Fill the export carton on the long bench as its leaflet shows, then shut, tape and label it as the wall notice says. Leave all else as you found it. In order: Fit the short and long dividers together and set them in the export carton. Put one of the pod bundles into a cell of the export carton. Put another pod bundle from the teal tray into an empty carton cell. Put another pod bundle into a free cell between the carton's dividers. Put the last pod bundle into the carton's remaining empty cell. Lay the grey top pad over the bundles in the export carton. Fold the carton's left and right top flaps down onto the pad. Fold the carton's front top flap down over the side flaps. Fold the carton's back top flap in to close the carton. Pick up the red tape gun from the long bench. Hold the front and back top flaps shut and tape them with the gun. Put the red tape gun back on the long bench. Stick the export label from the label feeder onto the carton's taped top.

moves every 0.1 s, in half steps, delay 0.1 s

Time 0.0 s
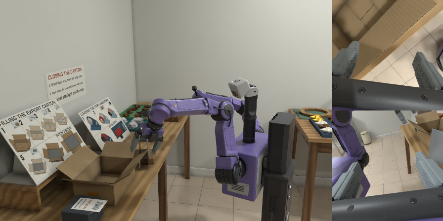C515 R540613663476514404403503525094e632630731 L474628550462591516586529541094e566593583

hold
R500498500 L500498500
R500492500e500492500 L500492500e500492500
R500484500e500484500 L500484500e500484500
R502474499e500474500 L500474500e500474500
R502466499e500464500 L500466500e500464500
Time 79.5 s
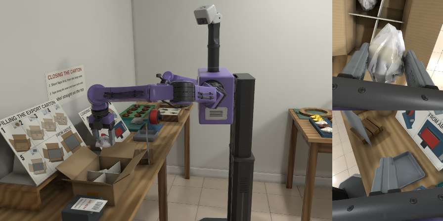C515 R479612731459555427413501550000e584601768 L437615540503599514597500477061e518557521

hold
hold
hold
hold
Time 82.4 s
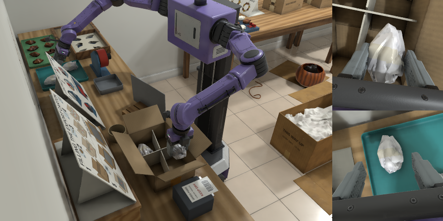C538 R339730636452585478458500591080e430644686 L512728471493599512589500546061e583645505

hold
hold
hold
L500500500
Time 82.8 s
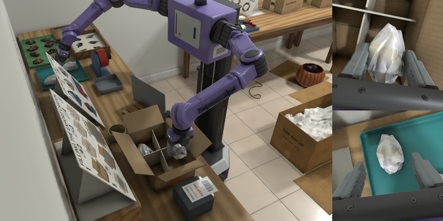C538 R339730636452585478458500591080e430644686 L512728471493599512589500546061e583645505

R500500502 L498504500
L498508498500498500500
L496512498
L496514498
L494516498
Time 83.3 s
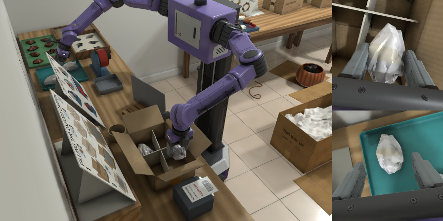C538 R339730637452585478458500591080e430644686 L511729470493599512588500547061e582646505

L494516498
L496514500
L498514500
L498514500
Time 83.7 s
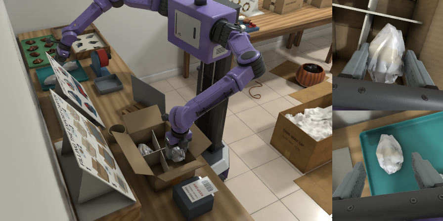C538 R339730637452585478458500591080e430644686 L511732470493599512588500547061e581647505

L498514498
L498514498
L498514500
L500516500
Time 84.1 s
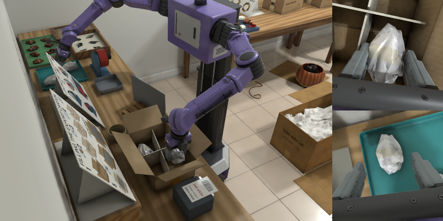C538 R339730637452585478458500591080e430644686 L510734470493599512588500547061e579648505

L500516500
L502516500
L500514500
L502514502
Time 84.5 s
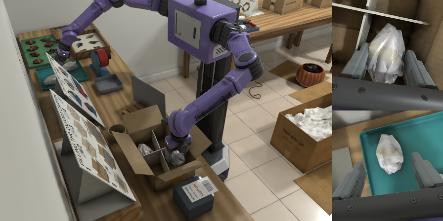C538 R339730637452585478458500591080e430644686 L510737470493599512588500547061e579649505

L500514502
L502514500
L500514500
L500514500
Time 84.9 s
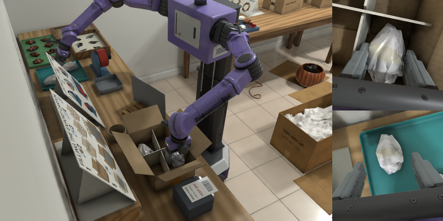C538 R339730637452585478458500591080e430644686 L510739470493599512588500547061e578650505

L500516500
L502516500
L502516500
L500514500
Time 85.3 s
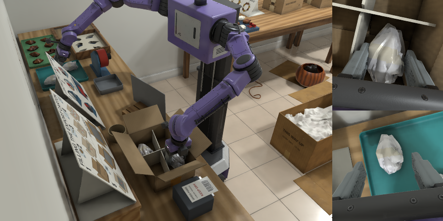C538 R339730637452585478458500591080e430644686 L511742470493599512588500547061e577651505

L500514500
L500514500
L500516500
L500514500
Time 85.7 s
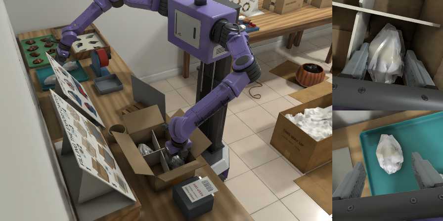C538 R339730637452585478458500591080e430644686 L511744470493599512588500547061e577652505

L500514500
L500512500500500500506
hold
hold
